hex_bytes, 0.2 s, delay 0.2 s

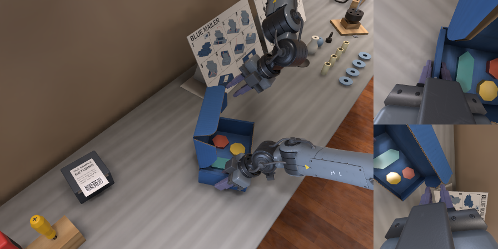R 146 595 670, -57 79 23, -64 -60 49, 24. L 105 808 460, -53 84 11, 23 2 97, 23. Base. Camera 1625, -1 75 66, 100 1 0

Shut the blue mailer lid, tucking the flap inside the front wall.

7D89378478F77CFA69FFF85E7BC63F79078179BAD5800800800
